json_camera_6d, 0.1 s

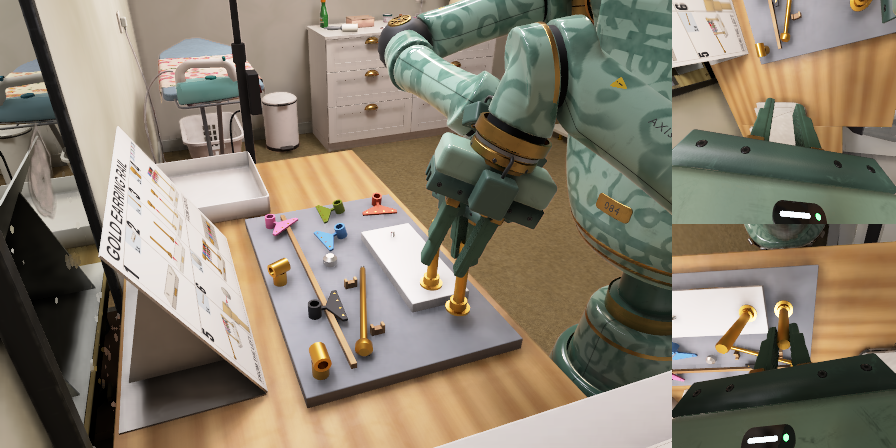R 183 42 711, 2 86 51, 47 44 -76, 16. L 117 36 529, -32 82 48, 94 35 4, 27. Base. Camera 1387, -2 -86 -51
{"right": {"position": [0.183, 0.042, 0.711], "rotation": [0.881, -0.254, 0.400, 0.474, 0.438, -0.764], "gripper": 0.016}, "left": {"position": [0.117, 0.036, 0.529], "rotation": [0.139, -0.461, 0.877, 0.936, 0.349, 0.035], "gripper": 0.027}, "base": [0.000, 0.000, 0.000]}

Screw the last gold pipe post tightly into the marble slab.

{"right": {"position": [0.138, 0.021, 0.705], "rotation": [0.881, -0.254, 0.399, 0.472, 0.440, -0.764], "gripper": 0.009}, "left": {"position": [0.116, 0.036, 0.530], "rotation": [0.139, -0.461, 0.877, 0.937, 0.347, 0.034], "gripper": 0.027}, "base": [0.000, 0.000, 0.000]}
